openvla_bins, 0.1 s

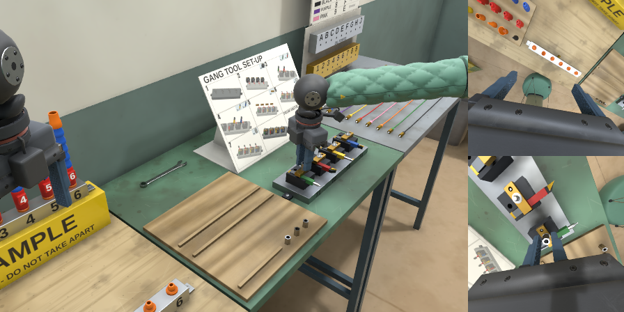R 188 20 1124, 0 84 54, 47 47 -74, 21. L -258 86 523, 0 85 53, 39 -49 78, 110. Camera 1559, 0 -85 -53

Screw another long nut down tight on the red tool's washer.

128 124 125 128 128 128 49 128 128 128 128 128 128 255
